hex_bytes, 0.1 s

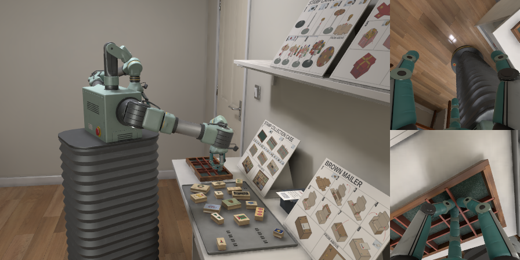R 136 658 1739, 3 100 -6, -69 -3 -73, 2, tips 0 -7 146, 10 6 147, -7 3 146. L -336 394 2016, 0 100 0, 100 0 -8, 142, tips 0 82 147, 71 -41 147, -71 -41 147. Base. Camera 1507, 0 25 97, 100 -2 0

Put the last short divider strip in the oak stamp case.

7FD80B80A800800800FFF800800800800800800800800800800800800800800800000800800800800800800800800800800800800
